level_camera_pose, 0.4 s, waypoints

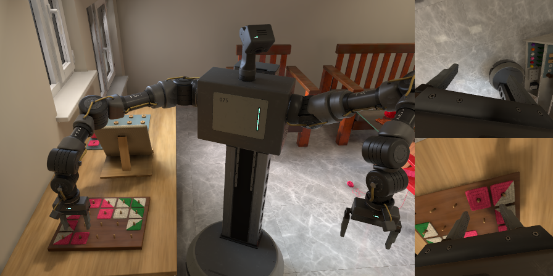R -463 879 847, 0 100 0, -100 0 -4, 68. L 464 718 654, 0 100 0, -93 0 36, 110. Base. Camera 947, 1 51 86, 100 -1 0
R384720462500600500400500496068 L616680414500600500407500536110 B500500500

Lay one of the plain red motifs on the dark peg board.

R369717497500600500400500495068 L616679414500600500407500536110
